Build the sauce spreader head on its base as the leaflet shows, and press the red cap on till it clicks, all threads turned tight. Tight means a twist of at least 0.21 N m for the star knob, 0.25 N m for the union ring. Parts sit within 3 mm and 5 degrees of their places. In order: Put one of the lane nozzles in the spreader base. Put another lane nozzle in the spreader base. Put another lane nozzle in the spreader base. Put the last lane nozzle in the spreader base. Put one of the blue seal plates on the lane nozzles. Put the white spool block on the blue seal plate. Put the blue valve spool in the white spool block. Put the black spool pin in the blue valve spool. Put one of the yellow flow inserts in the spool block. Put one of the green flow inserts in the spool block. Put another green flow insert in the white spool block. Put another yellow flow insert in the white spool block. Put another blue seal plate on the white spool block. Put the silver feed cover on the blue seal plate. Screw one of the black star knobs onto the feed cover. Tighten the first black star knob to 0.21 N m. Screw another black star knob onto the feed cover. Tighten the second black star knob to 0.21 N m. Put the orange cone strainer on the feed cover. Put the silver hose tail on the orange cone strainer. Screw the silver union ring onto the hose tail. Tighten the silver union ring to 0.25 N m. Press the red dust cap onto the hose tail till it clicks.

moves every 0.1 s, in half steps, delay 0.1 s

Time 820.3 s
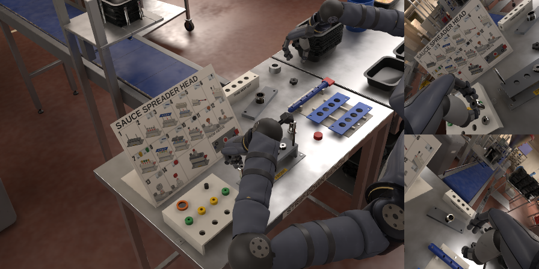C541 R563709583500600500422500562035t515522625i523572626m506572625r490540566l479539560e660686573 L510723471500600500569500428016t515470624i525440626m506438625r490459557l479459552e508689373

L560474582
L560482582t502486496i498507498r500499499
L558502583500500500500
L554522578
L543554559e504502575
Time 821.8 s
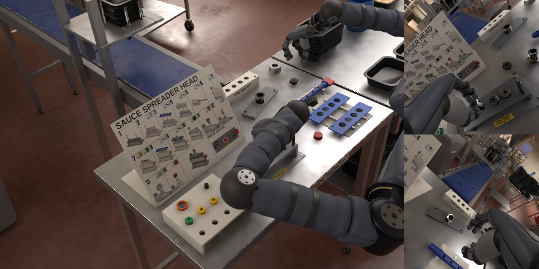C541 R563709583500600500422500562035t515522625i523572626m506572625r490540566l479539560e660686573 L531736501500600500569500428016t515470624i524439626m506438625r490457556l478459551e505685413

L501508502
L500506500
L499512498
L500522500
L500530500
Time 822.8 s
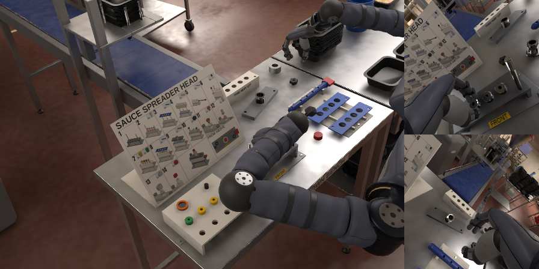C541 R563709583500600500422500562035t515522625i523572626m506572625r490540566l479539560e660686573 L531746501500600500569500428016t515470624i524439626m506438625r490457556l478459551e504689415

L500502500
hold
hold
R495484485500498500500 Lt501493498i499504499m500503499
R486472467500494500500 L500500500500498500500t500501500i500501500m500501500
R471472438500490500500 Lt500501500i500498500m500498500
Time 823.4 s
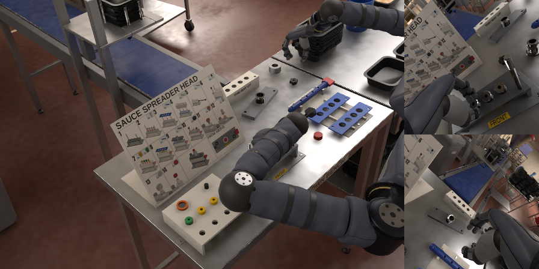C541 R562707582500600500421500561035t515522625i523572626m506572625r490540566l479539560e659685572 L531747502500600500569500428017t515471624i524439626m506438625r490457556l478459551e504689415

R461482416500486500500 L499496498500500500500t500502500i500497500m500497500
R455492406500484500500e457468492 L501476497t500503500i500496500m500496500
R454500404500484500500e454468491 L500450500t500507500i500491500m500492500r500501502l500501502
R454504404500484500500e452472490 L500422500t500506500i500492500r500503503l500501504
R457508405500482500500e447476489 L496404495m500495500r500502506l500501503
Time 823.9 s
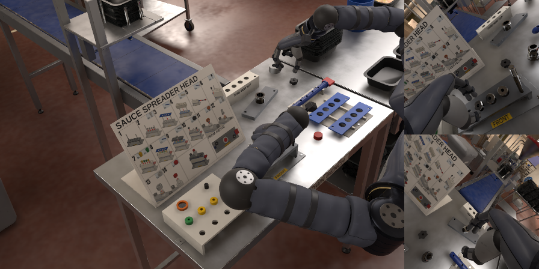C541 R553704561500600501414500552035t515522625i523572626m506572625r490540566l479539560e649678571 L531742501500600500569500428027t515475624i524433626m506433625r490458556l478459552e505687415

R457512405498482501500e444476486 L488400479t500501500r500501504l501501505
R454514404498484501500 L475406460500498500500
R454514404500484500500 L464422441500494500500r500500502l501501504
R454516404500484500500 L455434429500494500500r500500502l500500502
R454518404500484500500e435480473 L450446422499494498500r500500502
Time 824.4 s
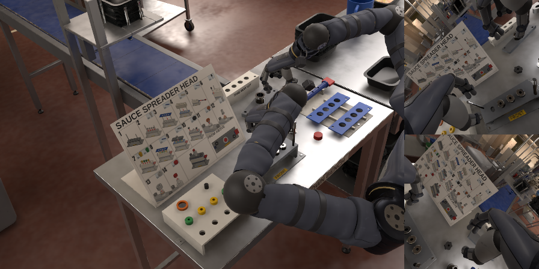C541 R539708533500600501407500536035t515522625i523572626m506572625r490540566l479539560e633671567 L525716492500600500571500430036t515479624i524428626m507428625r490460563l479461559e507677404

R455520406498484501500e433480469 L446456417499492498500r500500502l500500501
R457520407498484501500e433486467 L446464415498492501500r500500502
R456522408501484502500e429492464 L445468414498492501500r500500502
R456526408501484502500e428496460 L445474414500492500500
R457528407498484501500e429498456 L444476412500492500500
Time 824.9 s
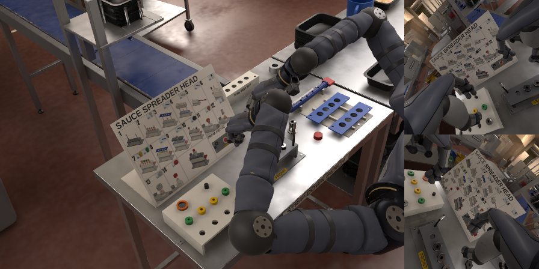C541 R527714508500600501402500522035t515522625i523572626m506572625r490540566l479539560e614667558 L510705469500600500576500435036t515479624i524428626m507428625r490460566l479461560e509680380

R457528407498484501500e430502453 L442480411498494501500
R458530409500484500500e430506449 L442482411498494501500
R457534411500484500500e433508446 L444486410500492500500
R457538411500484500500 L444488410500492500500
R460540413499486503500 L442490411500492500500
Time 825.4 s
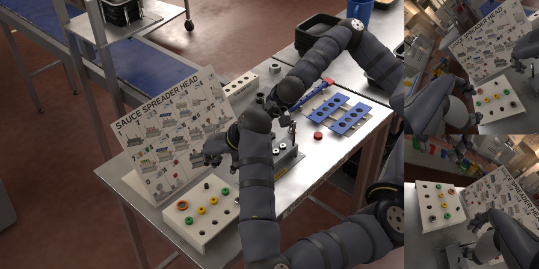C541 R515722483501600500400501507035t515522625i523572626m506572625r490540566l479539560e594668545 L495700445500600500580500440036t515479624i524428626m507428625r490460566l479461560e515688360

R460546414499486503500 L442494411498492501500
R463556422499486503500 L442496411498492501500
R467562433500488500500 L442498411500492500500
R480562456500492500500e461552476 L444500410500492500500
R491552480e473558497 L444504412498492501500
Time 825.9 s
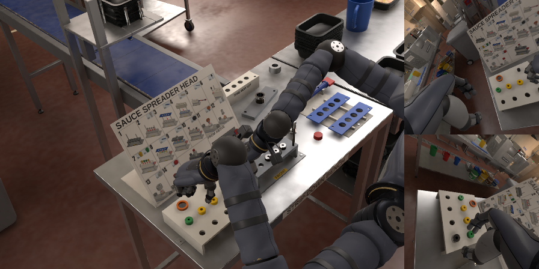C541 R506737462501600501400501495035t515522625i523572626m506572625r490540566l479539560e578676530 L479699420501600500584500446036t515479624i524428626m507428625r490460566l479461560e522696347

R499530496e488538507 L445508414499492503500
R501510502 L446512417501492502500
L458520432500492500500
L472524453
L485516478
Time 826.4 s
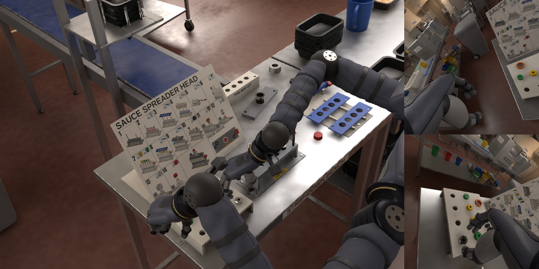C541 R505742461500600500400500494035t515522625i523572626m506572625r490540566l479539560e575684529 L465703399500600500588500452036t515479624i524428626m507428625r490460566l479461560e528702340

hold
L501500502
hold
hold
R500508500
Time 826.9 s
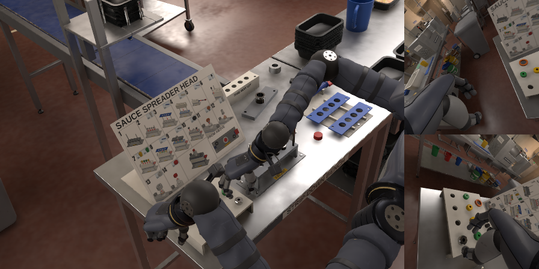C541 R505742461500600500400500494035t515522625i523572626m506572625r490540566l479539560e575684529 L464704398500600500588500452036t515479624i524428626m507428625r490460566l479461560e529703339

R500516500e496524506
R501526502e491544510
R501528502e491548510
R500526500e495538508
R502520499e495532504
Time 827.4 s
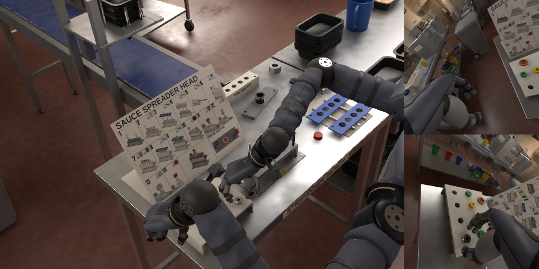C541 R505747461500600500400500494035t515522625i523572626m506572625r490540566l479539560e573691531 L464704398500600500588500452036t515479624i524428626m507428625r490460566l479461560e529703339

R502512499
hold
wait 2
Rt500506500i500494500m500495500
hold
Rt500506500i500494500m500495500
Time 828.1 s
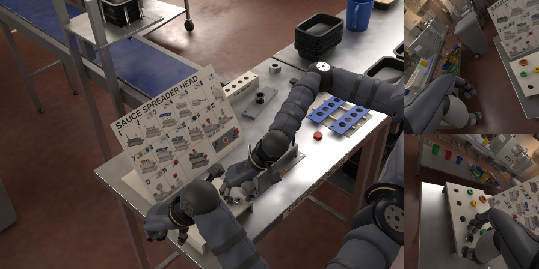C541 R505750461500600500400500494033t515523625i523571626m506571625r490540566l479539560e573695531 L464704398500600500588500452036t515479624i524428626m507428625r490460566l479461560e529703339

Rt500505500i500494500m500495500
Rt500505500i500494500m500495500
Rt500505500i500493500m500495500
Rt500503499i500497499m500499499
Rt501509497i499496498m500497498r500500498l500500498
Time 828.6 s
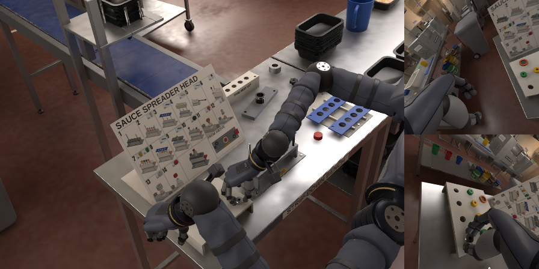C541 R505750461500600500400500494019t515530625i524563626m506564626r490540566l479539560e573695531 L464704398500600500588500452036t515479624i524428626m507428625r490460566l479461560e529703339

Rt502514495i499494497m500495497r500500497
Rt502515495i499493497m500494497r500500497l501500497
R500486500i499492498m500493498r500500497
R500460500r500500497l501501497
R505434507500504500500t501513496r500500497
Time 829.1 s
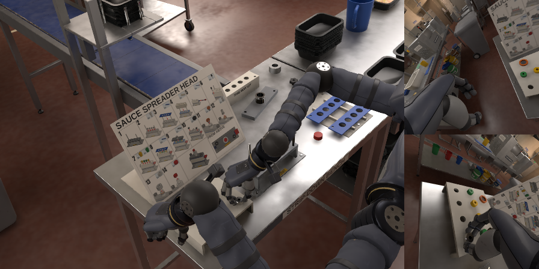C541 R505749461500600500400500494016t515532624i524563625m506563625r490540562l479539557e573695531 L464704398500600500588500452036t515479624i524428626m507428625r490460566l479461560e529703339

R513412519500514500500i498491497r500500497l500500498
R523406539500528500500r500501497l500500498e526438514
R534414558500542500500
R543428572500552500500r500501498l500501498
R546440579500558500500
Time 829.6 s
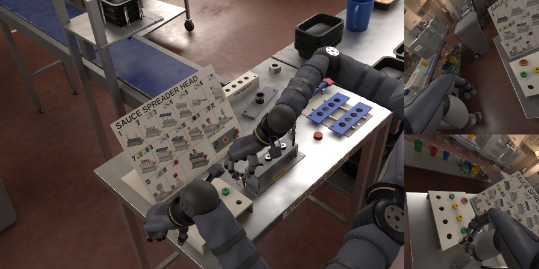C541 R509728468500600500401500513016t515531624i524562626m506563625r490541558l479540553e578682534 L464704398500600500588500452036t515479624i524428626m507428625r490460566l479461560e529703339

R549458587500564500500
R553482592499568498500i499492498r499501499l500501499e537468527
R547520581501560497500
R532562559501542497500
R518582532501524497500r500501499
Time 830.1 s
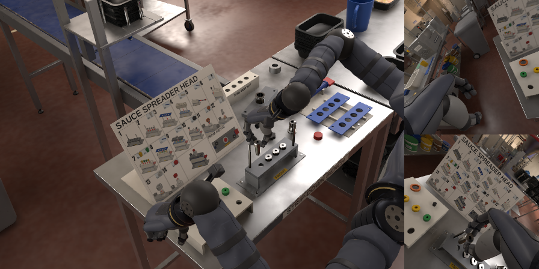C541 R522720490499600500424500564016t515531624i524562626m506563625r490542556l478542551e588674542 L464704398500600500588500452036t515479624i524428626m507428625r490460566l479461560e529703339

R507572512
R501548502
R500526500
hold
hold
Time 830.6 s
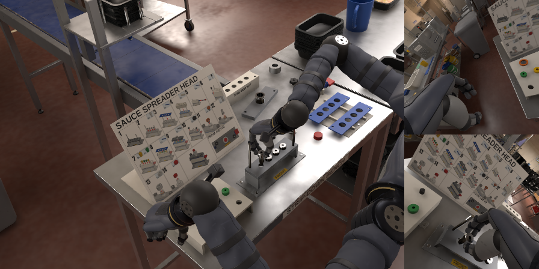C541 R524736495500600500431500572016t515531624i524562626m506563625r490543556l478542551e586681544 L464704398500600500588500452036t515479624i524428626m507428625r490460566l479461560e529703339

R500500500
hold
hold
R500504500501502502500
R498508501501502504500
R498508501
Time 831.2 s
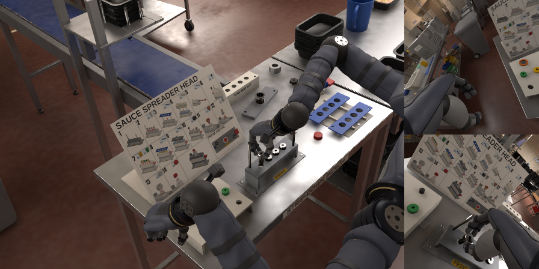C541 R524737495499600500431499573016t515531624i524562626m506563625r490543556l478542551e586681544 L464704398500600500588500452036t515479624i524428626m507428625r490460566l479461560e529703339

R500506500
R500512500
R500522500e497504499
R500528500
R502530499
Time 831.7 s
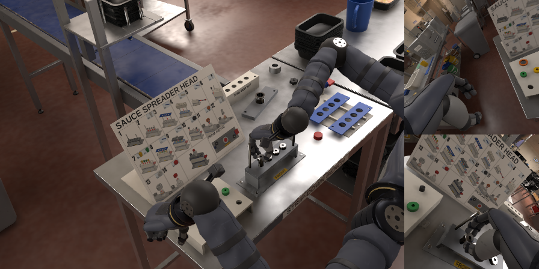C541 R524741495499600501431499573016t515531624i524562626m506563625r490543556l478542551e585683544 L464704398500600500588500452036t515479624i524428626m507428625r490460566l479461560e529703339

R502526499
R500520500
R500512500
R500506500t503514496i498492497r500501500
R500502500
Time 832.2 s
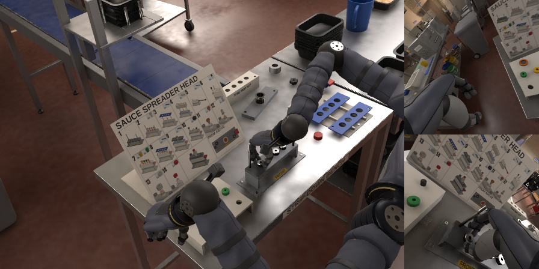C541 R524747495499600501431499573016t515531624i524562626m506563625r490543556l478542551e584686544 L464704398500600500588500452036t515479624i524428626m507428625r490460566l479461560e529703339

hold
hold
hold
Lt500503501i499495501m499504498
Lt500513502i497484502m499517487
Lt500524500i496475500m499526469
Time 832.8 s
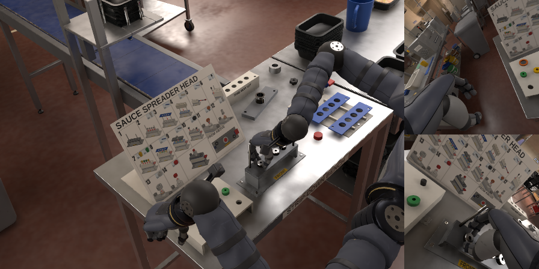C541 R524747495499600501431499573016t516531624i524562626m506563625r490543556l478542551e584686544 L464704398500600500588500452037t515480625i524427626m506429625r490460566l479461560e529703339

Lt501528498i495474497m500523460
Rt501514496m500494497 Lt501520497i494483496m501511468
hold
Lt500503499m501501494
Lm500499496
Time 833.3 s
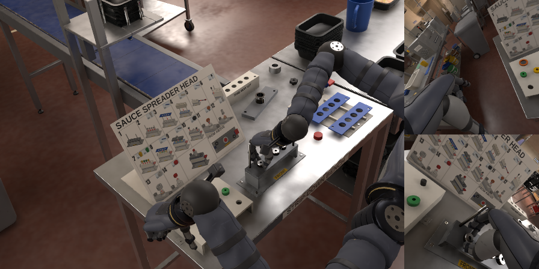C541 R524747495499600501431499573016t515531624i524562625m506563625r490543556l478542551e584686544 L464704398500600500588500452069t515511623i516396624m506457579r490460566l479461560e529703339

hold
Lm500499498
hold
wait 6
R500500500500498500500t500508498i499495499m500496499 Lt500489501i500506501
Rt500501500i500499500m500499500 Lt500484501i500512501
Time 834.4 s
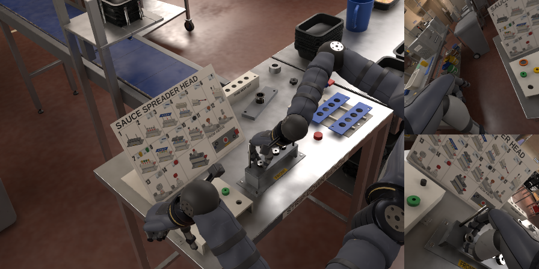C541 R524747495499600501431499573016t515531624i524562625m506563625r490543556l478542551e584686544 L464704398500600500588500452071t515512623i515396624m506456575r490460566l479461560e529703339

Rt500499500i500501500m500501500 Lt500485501i500511501
R500496500t500498500i500503500m500503500 Lt500488500i500507499
R494480507t500497500i500504500m500504500 Lt499486500i499508499
R490462521t500494500i500507500m500506500r500499501l500499501 Lt499487500i499509500
R500464553t500487500i500514500m500513500r500499502l500500503 Lt500489500i500511500
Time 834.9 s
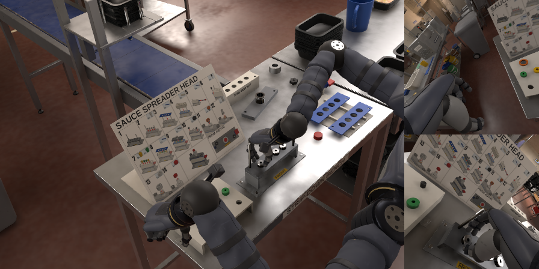C541 R523744496499600501431498572024t515527624i524566626m506567625r490543556l478542551e584685545 L464704398500600500588500452037t515487624i515414626m506456575r490460566l479461560e529703339

R514474586t500480500i500520500m500520500r500498506l500499504e559490555 Lt500491500i500511500
R535484602t500482500i500518500m500518500r500499504e576494568 Lt500492500i500512500
R552492600r500499506l501498505e585502569 Lt500501500i500503500
R560500595r500499505l501498503e592510566 Lt501495499i501508499m500500498r500500499l500500499
R563504592r500499503l501499503e599512560 Lt501500500i500503500m500500499r499500500l501500500
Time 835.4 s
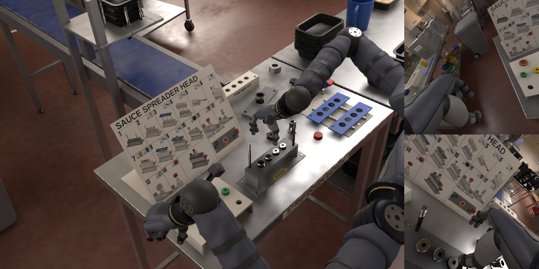C541 R529739516498600501431499572068t515506625i524589626m506589625r490541562l478540556e600683559 L464704398500600500588500452019t515477625i515428626m506457575r490460566l479461560e529703339

R566504589r500500502 Lt500495499i500507499r500500499l500500499
R568504588l500500501 Lt500499500i500501500m500500501r500500501l501500500
R572508587502502499500 Lt500497499i500504499r500499500
R573510584 Lt500492498i501508498m500500498r500499498l500500498
R576512581e621528522 Lt500499500i500501500m499500500r500499500l499500500
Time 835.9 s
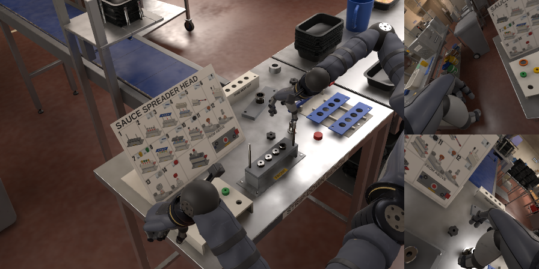C541 R549741543498600501431498572070t515504625i524590626m506589625r490540566l478539559e629689573 L464704398500600500588500452012t515473624i515434625m506457574r490460566l479461559e529703339

R578512580500500500500e623530510 Lt500496499i500504499m500500499r500500499l500500499
R579512577e621536500 Lt500504501i499495501m500500502r500501501l500500501
R581516575e623542491 Lt500504501r500501501l501500501
R584520572
R584522567
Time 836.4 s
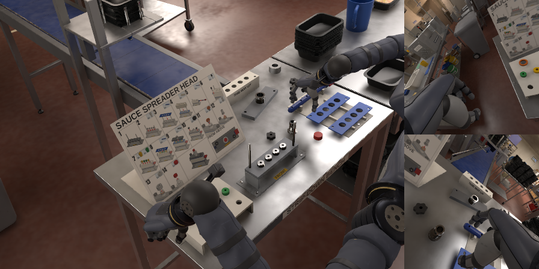C541 R571744564498600501431498572070t515504625i524590626m506589625r490540566l478539559e662698575 L464704398500600500588500452012t515473624i515434625m506457574r490460566l479461559e529703339

R588524560
R588526549
R574526528
R555522510
R530516502
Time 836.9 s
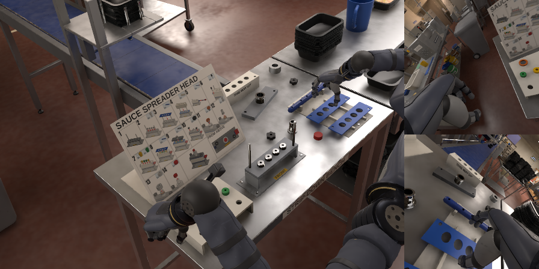C541 R592751576498600501431498572070t515504625i524590626m506589625r490540566l478539559e690710564 L464704398500600500588500452014t515474624i515433625m506457575r490460566l479461560e529703339

R513508502
hold
hold
hold
R499508498
R499516498
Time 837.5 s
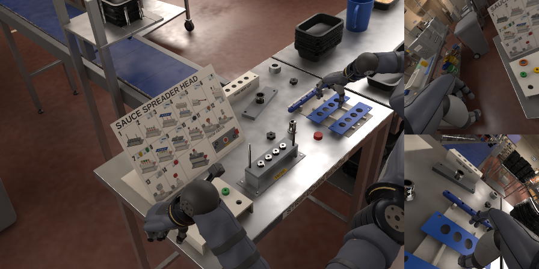C541 R595753576498600501431498572070t515504625i524590626m506589625r490540566l478539559e694712561 L464704398500600500588500452014t515474624i515433625m506457575r490460566l479461560e529703339

R499524498
R500528500
R500526500
R500520500
R500510500
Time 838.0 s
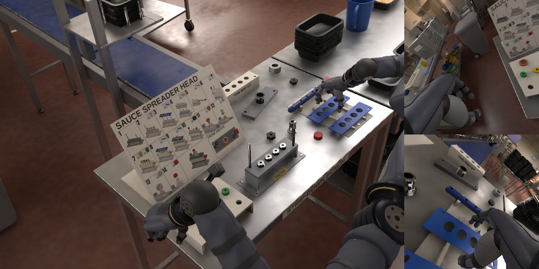C541 R595759576498600501431498572070t515504625i524590626m506589625r490540566l478539559e694712561 L464704398500600500588500452014t515474624i515433625m506457575r490460566l479461560e529703339

hold
hold
Rt500504500i500498500m500496500
Ri500497500m500495500
Rt500504500m500495500
Rt500504500i500497500m500495500
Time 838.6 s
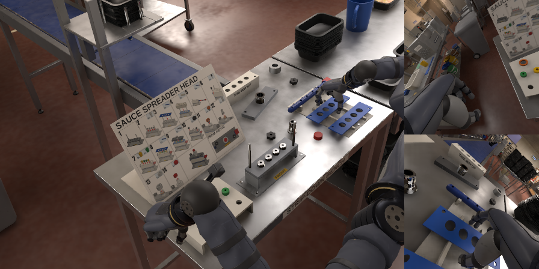C541 R595760576498600501431498572067t515506625i524589626m506587625r490540566l478539559e694712561 L464704398500600500588500452014t515474624i515433625m506457575r490460566l479461560e529703339

Rt500504500i500497500m500495500
Rt500504500m500495500
Rt500504500i500497500m500495500
Rt500504500i500496500m500499500
Rt500499500
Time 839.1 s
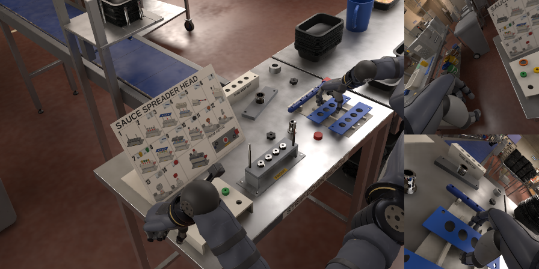C541 R595760576498600501431498572056t515511625i524584626m506580626r490540566l478539559e694712561 L464704398500600500588500452014t515474624i515433625m506457575r490460566l479461560e529703339

Ri500496500
Ri500495500
hold
Rt500504500i500499500m500498500
Rt501509499i500498499m500496499r500500498l500500499
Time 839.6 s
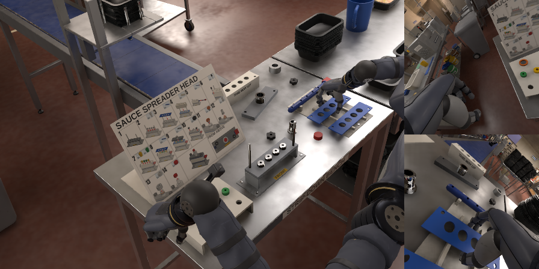C541 R595760576498600501431498572055t515510625i524578626m506580625r490540566l478539559e694712561 L464704398500600500588500452014t515474624i515433625m506457575r490460566l479461560e529703339

Rt501513499i500496499m500495499r500500497l501500497
Rt501511499
R500498500t500511499i499494499m500494499r500500497l501501497
R500494500r500500497
R500488500l500501498
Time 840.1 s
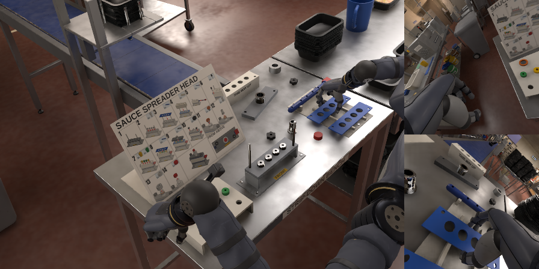C541 R595760576498600501431498572052t515512624i524579625m506579625r490540563l479539556e694712561 L464704398500600500588500452014t515474624i515433625m506457575r490460566l479461560e529703339

R500482500r500500497l500500498
R500480500
R500486500t501511499r500501497l500501498
hold
hold
